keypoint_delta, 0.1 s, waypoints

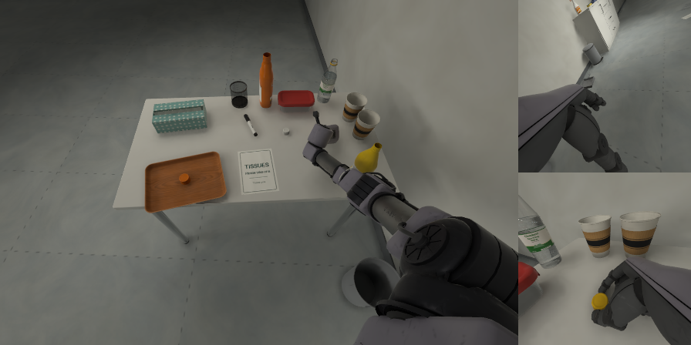R 282 783 705, -21 76 62, 97 9 21, 17, tips 16 23 125, 22 66 126, 5 43 74, -11 40 66, -27 37 59. L -383 834 -357, -9 100 0, -67 -6 74, 96, tips 15 12 123, 26 -105 124, 5 -106 125, -16 -106 122, -40 -102 103. Base. Head -53 58. Camera 1525, 0 85 53, 100 0 0

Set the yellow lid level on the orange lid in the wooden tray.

R502499500514502501482498495t500511497i499491497m500500497r500500497l500500497 L500499500 B500500500 E502500
